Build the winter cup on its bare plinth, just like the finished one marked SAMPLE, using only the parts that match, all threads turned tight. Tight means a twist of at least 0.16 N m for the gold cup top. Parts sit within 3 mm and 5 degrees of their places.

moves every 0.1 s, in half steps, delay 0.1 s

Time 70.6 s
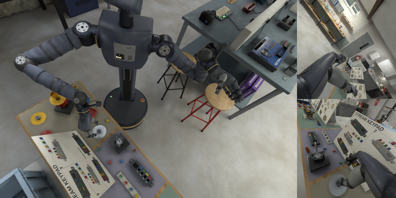C560 R445717317531595496486500401046t515516624i524577625m506577625r490540566l479539559e363655382 L603617328486503401402486514096t515512623i521394624m504394625r487393622l472396602e613684403

R405468542503506508500t500499500
R404470540503506508500t500499500i500501500m500501500
R402476536503506508500
R398484529503506508500
R395492522502506506500
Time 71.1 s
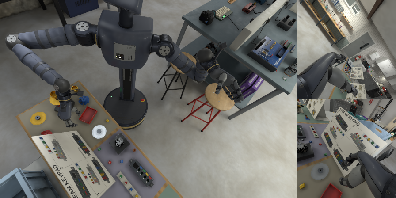C560 R418710327524597496480501402047t515516624i524578625m506578625r490540566l479539559e351648407 L603617328486503401402486514096t515512623i521394624m504394625r487393622l472396602e613683403

R395504511500506506500
R394518503501506508500
R398530491502506506500
R403540480502506506500
R410552471
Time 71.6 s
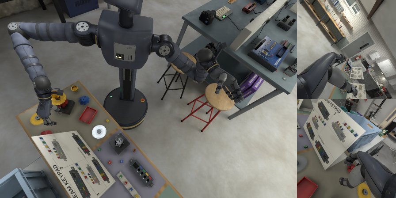C560 R389716326519598496475501403047t515516624i524578625m506578625r490540566l479539559e349646421 L603617328486503401402486514096t515512623i521394624m504394625r487393622l472396602e613683403

R416560463500504504500
R426564457500504504500e504510460
R436564453500502504500e507508450
R447558456500502504500e510514452
R459550464e510516458
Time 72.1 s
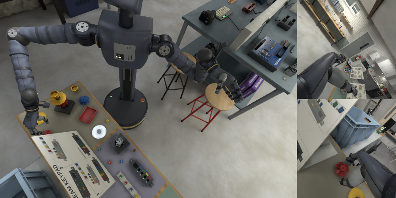C560 R370733315515599496473500404047t515516624i524578625m506578625r490540566l479539559e350649411 L603617328486503401402486514096t515512623i521394624m504394625r487393622l472396602e613683403

R471536474
R480520482
R491510493
hold
hold
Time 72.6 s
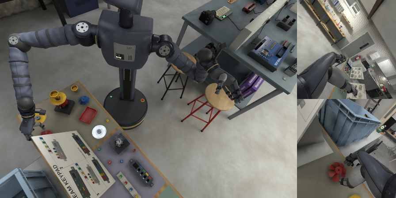C560 R365739311515599496472500404047t515516624i524578625m506578625r490540566l479539559e352651405 L603617328486503401402486514096t515512623i521394624m504394625r487393622l472396602e614683403

hold
hold
R510514492
R517528487t500504500i500496500m500496500
R515532490t500505500m500495500
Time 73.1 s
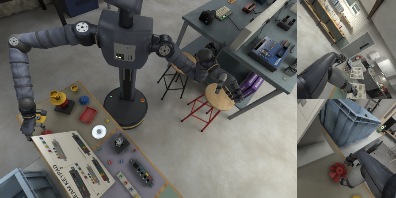C560 R367742310515599496472500404045t515517625i524577625m506577625r490540566l479539559e353653403 L603617328486503401402486514096t515512623i521394624m504394625r487393622l472396602e614683403

R511530494t500501500i500499500m500499500
R504528499t500505499i500498500m500498499
R502522499t500502500m500499500
Rt500504500m500497500
R501508502t500509499i500496500m500495500r500500497l500501498
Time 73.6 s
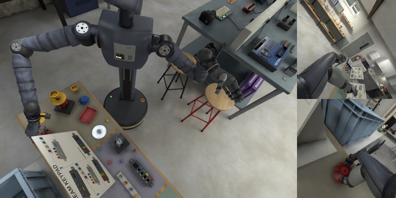C560 R368747309515599495472500404037t515521624i524573625m506572625r490540566l479539559e354656400 L603617328486503401402486514096t515512623i521394624m504394625r487393622l472396602e614683403

R501508502t501514497i499494499m500493499l501500497
Rt500509498r500500497l501500497
Rt500511497i500495499m500494499r500500497l501500498
Rr500500497l500500498
Rt500509498i500495499m500495499r500500497l500500498
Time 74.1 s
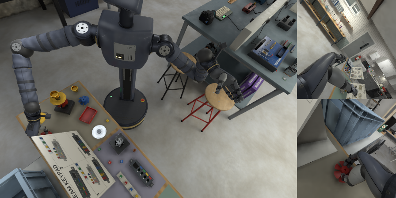C560 R368748309515599495472500404024t516529623i524568624m506567624r490540561l479539555e354656400 L603617328486503401402486514096t515512623i521394624m504394625r487393622l472396602e613683403

Rm500494499r500500497l500500498
Rt500510498l500501498
hold
Rr500501498l500501499
hold
R500502500
Ri499495499m499494498r499501499l500501499
hold
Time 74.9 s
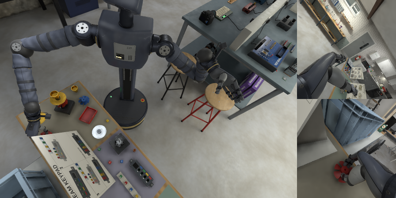C560 R368747309515599496472500404023t516529623i524567624m507567624r490541557l479541552e354656400 L603617328486503401402486514096t515512623i521394624m504394625r487393622l472396602e614683403

R499502503
Rt500511497r500502499
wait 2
Rt500505499i500497500m500497500r500499500
Rt500499500i500499500m500499500
Rt500498500i500501500m500501500
R500502500t500497500i500503500m500503500
Rt500497500i500504500m500505500
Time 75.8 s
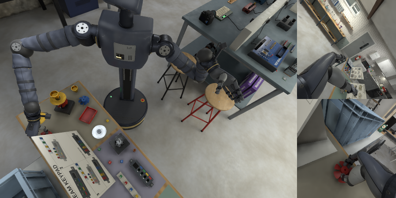C560 R368747309515599496472500404026t516527624i523568625m506567624r490542556l478542551e354656400 L603617328486503401402486514096t515512623i521394624m504394625r487393622l472396602e614683403

Rt500490500i500509500m500510500r500499502l500499501
Rt499490500i500507500m500511501r500499504l501497503
Ri500505500m500510501l501498505
Rt499497501m501508502r500499506l500499503
Rl500500502
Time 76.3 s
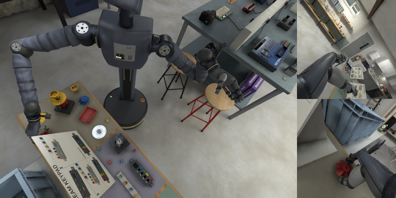C560 R368747309515599496472500404046t515517624i523577625m506578624r490541560l479539555e354656400 L603617328486503401402486514096t515512623i521394624m504394625r487393622l472396602e614683403

Rr500500504l500500502
R500500500r500500502
Rr500500502l501500502
Ri500500501
R498488501m500499501l500500502
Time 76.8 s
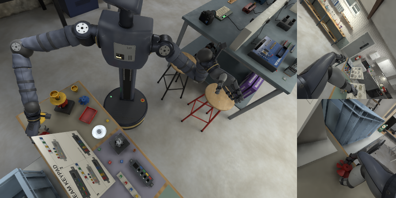C560 R368747309515599496472500404050t515516625i524578625m507582626r490540565l479539558e354656400 L603617328486503401402486514096t515512623i521394624m504394625r487393622l472396602e614683403

R498466501m500498500
R487450505i500499500m500496500l500500501
R471446513m500497499
R464454518
R469470514
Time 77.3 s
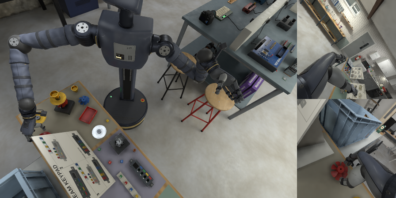C560 R364737311515599496472500404047t515516625i524578626m507579626r490540566l479539559e351651407 L603617328486503401402486514096t515512623i521394624m504394625r487393622l472396602e614683403

R480484510
R491494503
hold
R500500500
hold
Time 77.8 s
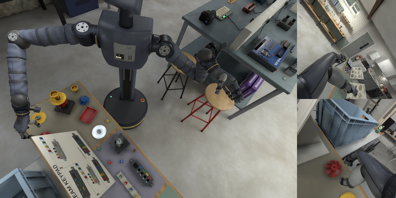C560 R360734313515599496472500404047t515516625i524578626m507578625r490540566l479539559e351650409 L603617328486503401402486514096t515512623i521394624m504394625r487393622l472396602e614683403

hold
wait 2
R513514489500494500500
R526528478500486500500
R530538472500482500500
R527538475500484500500t500504500i500495500m500496500e515512454
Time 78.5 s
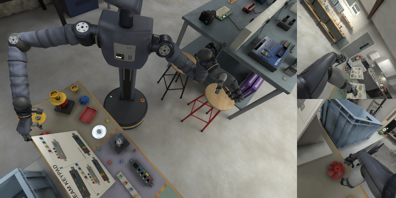C560 R365739309515599497481500402047t515516625i524578626m507578625r490540566l479539559e353652403 L603617328486503401402486514096t515512623i521394624m504394625r487393622l472396602e614683403

R520536484500490500500t500505500m500495500
R510530492t500501500i500498500m500498500
R504528499500498500500t500505499i500496499m500498499
R502520499t500500499i500499500m500499500
R500512500t500505499i500497499m500497499r500500499l500500499
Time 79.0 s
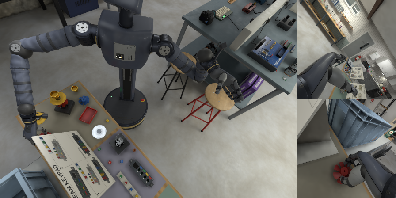C560 R368747306516599498486500401036t515522624i524571625m506573625r490540566l479539559e355655397 L603617328486503401402486514096t515512623i521394624m504394625r487393622l472396602e613683403

Rt500499501i500501500m500499501r499500500l501500500
Rr500500501
Rr500500501l500500501
hold
Rt499505500i500496500m500497501
Rt500507500i500495500m500496501
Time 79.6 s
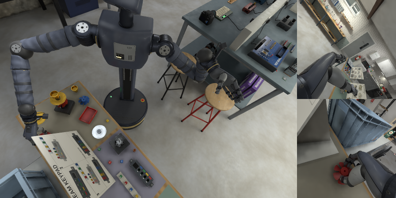C560 R368747306515599497486500401035t515521625i524571625m507571625r490540566l479539560e355655397 L603617328486503401402486514096t515512623i521394624m504394625r487393622l472396602e613683403

Rt500507499i500495500m500495500
Rt500502499i500495500m500494500
Ri500495500m500495500
Ri500499500m499500500
Rt500507498i500499499m500500499r500500499l500500499
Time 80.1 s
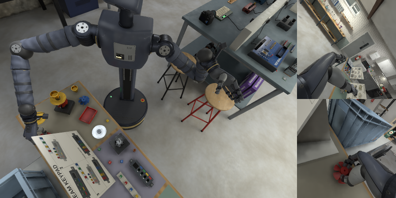C560 R368747306515599498486500401026t515524624i524565626m506565625r490540566l479539560e355655397 L603617328486503401402486514096t515512623i521394624m504394625r487393622l472396602e613683403

Rt501513498i499497499m500498499r500500497l501500497
Rt501516496i499494498m500495498
Rt501514497m500494498r500500497l501501497
Ri499492498m500493498r500500497l501501497
Rr500500497
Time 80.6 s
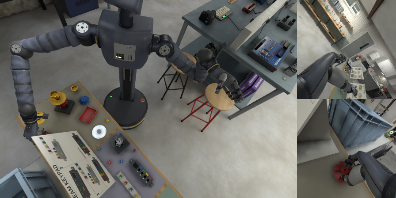C560 R368747306515599498486500401023t516528624i524565625m507565625r490540562l479540556e355655397 L603617328486503401402486514096t515512623i521394624m504394625r487393622l472396602e613683403

Rr500500497l500500498
R500498500
R500480500i499493498r500501497l500500498
R503454503t500511497i499494498m499496498l500501498
R514432516t500509498i499495499m499497499r500501498
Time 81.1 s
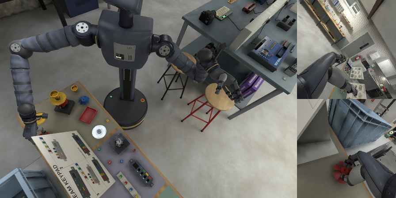C560 R368743306515599498486500401022t515528624i523565625m506565625r490541558l479540552e354653399 L603617328486503401402486514096t515512623i521394624m504394625r487393622l472396602e613683403

R528422530r500501498l500501499
R543424546l500501499
R555430556t501511497i500494498m500495498r499501499
R561436561t501512497i500493498r499502499
R565438559t501513497
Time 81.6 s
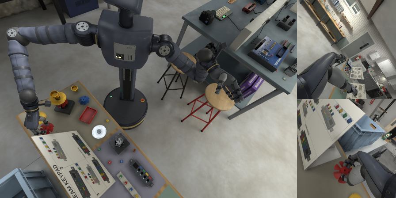C560 R380723319515599498486500401023t515528624i524565625m506565625r490542556l478542551e349647415 L603617328486503401402486514096t515512623i521394624m504394625r487393622l472396602e613683403

R573440552502502499500i499493498
R583444540
R591452522
R598462506500500500500
R602474488500502500500e512498423
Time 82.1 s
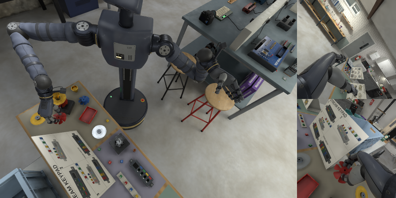C560 R403709328515599497484500401022t515528624i524565625m506565625r490543556l478542551e349646416 L603617328486503401402486514096t515512623i521394624m504394625r487393622l472396602e613683403

R603482473e524496397
R601488461502502499500e530496391
R599494457t501511497i499494498m500496499
R599494455500502500500t501509498i499495499
R597494456500504500500m500497499
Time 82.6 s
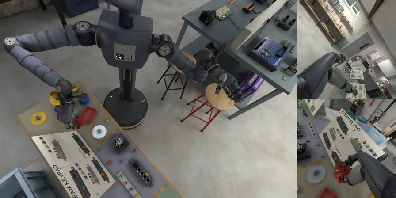C560 R431705318515599498482500402023t515528624i524565625m506565625r490543556l478542551e359646387 L603617328486503401402486514096t515512623i521394624m504394625r487393622l472396602e614683403

R597496456e566502403
R597494458499502498500e572498412
R597494458e580498417
R595494456498504501500
R580494464
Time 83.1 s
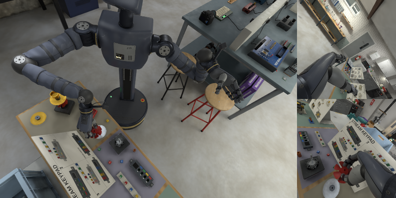C560 R457704306515599497479500402023t515528624i524565625m506565625r490543556l478542551e380646363 L603617328486503401402486514096t515512623i521394624m504394625r487393622l472396602e614683403

R566494471
R546498479
R529498487
R512500493
R504500499
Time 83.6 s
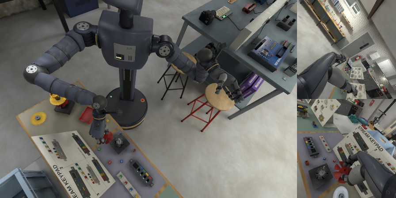C560 R469703301515599497479500402023t515528624i524565625m506565625r490543556l478542551e391647355 L603617328486503401402486514096t515512623i521394624m504394625r487393622l472396602e614683403

R500500500500502500500
hold
hold
R517500500
R538502499e532500484
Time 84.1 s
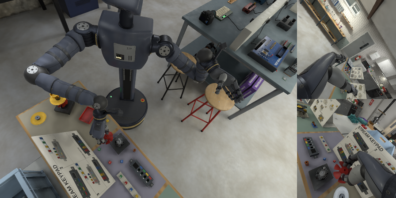C560 R470703301515599497478500403023t515528624i524565625m506565625r490543556l478542551e393647355 L603617328486503401402486514096t515512623i521394624m504394625r487393622l472396602e614683403

R555504499e547500478
R559504499e551500477 Le500500500
R551504498e542502482
R538502499
R527498498
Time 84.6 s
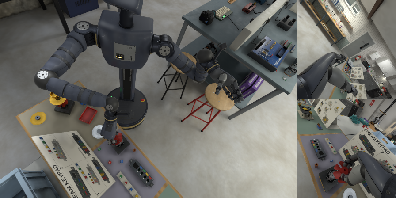C560 R484704300515599497478500403023t515528624i524565625m506565625r490543556l478542551e405648349 L604617328486503401402486514096t515512623i521394624m504394625r487393622l472396602e614683403

R517502500
R506504500
R502508499
R500510500
R498510501
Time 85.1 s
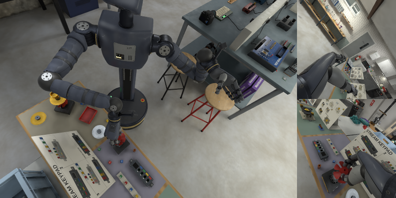C560 R486706300515599497478500403023t515528624i524565625m506565625r490543556l478542551e407649349 L603617328486503401402486514096t515512623i521394624m504394625r487393622l472396602e614683403

R498510501
R500510500
R500506500
hold
hold
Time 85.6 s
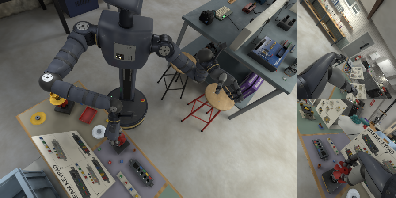C560 R486708300515599497478500403023t515528624i524565625m506565625r490543556l478542551e407650349 L603617328486503401402486514096t515512623i521394624m504394625r487393622l472396602e614683403

R500516500
R500534500
R500546500
R500550500e503524503
R498550501e507522502
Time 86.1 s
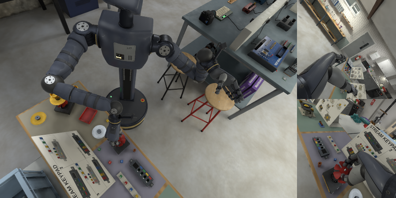C560 R486717300515599497478500403023t515528624i524565625m506565625r490543556l478542551e408655349 L603617328486503401402486514096t515512623i521394624m504394625r487393622l472396602e613683403

R498548501e505524502
R500544500e505524502
R500534500t499509498i499494498e505520502
R500526500e503510501
R500518500
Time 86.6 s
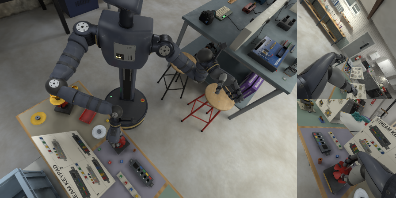C560 R486728300515599497478500402023t515527624i523565625m506565625r490543556l478542551e409660350 L603617328486503401402486514096t515512623i521394624m504394625r487393622l472396602e614683403

R500508500
Rt501507498i500496499m500498499
R498502501500498500500t500502500i500499500m500499500
Rt500499500i500501500m500501500
Rt500498500i500502500m500502500
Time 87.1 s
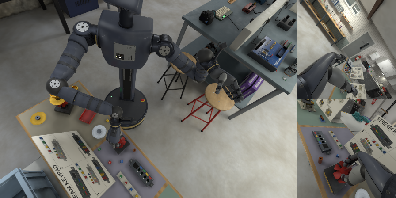C560 R486729300515599497479500402024t515527624i524566625m506566625r490543556l478542551e409661350 L603617328486503401402486514096t515512623i521394624m504394625r487393622l472396602e614683403

R500500500500502500500t500497500i500503500m500504500
Rt500495500i500504500m500505500
R500500500t500491500i500508500m500510500r500498504l501498502
Rt500494500m500510501r500499504l501498505
Ri500506500m500509501r500498506l501498505
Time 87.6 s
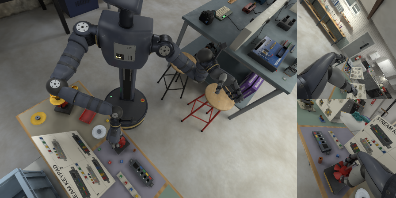C560 R487729300515599497478500402041t515518624i524574625m506575625r490542559l479540553e410661350 L603617328486503401402486514096t515512623i521394624m504394625r487393622l472396602e614683403

R498498501m500506501r500500504l500499502
R498478501r500501503l500500502
R501454497m500501500r500500502l500500502
R509432497i500499500m500496500r500500502
R523422494501498504500l500500502e521456488
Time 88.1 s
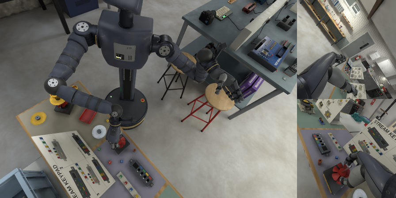C560 R487720300515599496478500403046t515518624i524577625m506579625r490541564l478539558e409657349 L603617328486503401402486514096t515512623i521394624m504394625r487393622l472396602e614683403

R554438480502496510500m500496500r500499501e559456480
R582468468503494514500r500499501e597472479
R596496465504494516500r500499501
R593516463501494515500e621522498
R568552475502496510500e594564512
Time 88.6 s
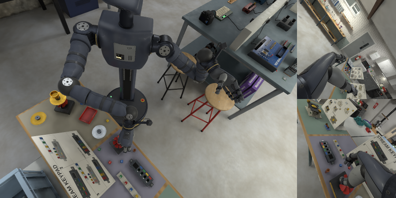C560 R507713292503600500483500402043t515518624i524576625m506576625r490540566l478539559e434652346 L604617328486503401402486514096t515512623i521394624m504394625r487393622l472396602e614683403

R536580487500498506500e561582520
R511586496e531576521
R501574497e513560519
R498554501
R500534500
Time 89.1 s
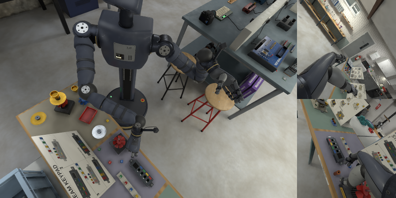C560 R512732290500600500483500401043t515518624i524576625m506576625r490540566l478539559e444669350 L603617328486503401402486514096t515512623i521394624m504394625r487393622l472396602e613683403

R500518500
hold
hold
R498500501
hold
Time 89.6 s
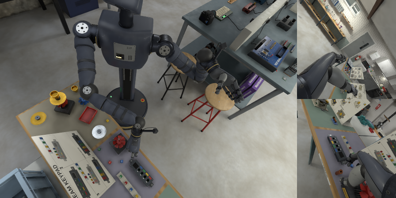C560 R512734290500600500483500401043t515518624i524576625m506576625r490540566l478539559e444671351 L603617328486503401402486514096t515512623i521394624m504394625r487393622l472396602e613683403

hold
R499514498t500504500i500496500m500496500
R498528494t501504500i500499500m500498500
R498532494t501507499i500497500m500497499r500500497l501500498
R499530498t500501500i500499500m500499500r500500501l501500500
R500530500t500504500i500497500m500497500r500500499l501500500
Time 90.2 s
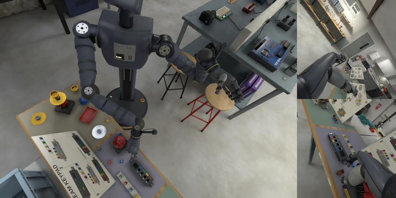C560 R512740289500600500483500401035t515523624i524573625m506572625r490540564l479539558e446674352 L603617328486503401402486514096t515512623i521394624m504394625r487393622l472396602e613683403

R500530500t499500500i500499500m500500501r500500501l500500501
R500524500t500499500r500500501l500500501e508520510
R500518500m500501500e506520511
R498510501500500500500e502512506
hold
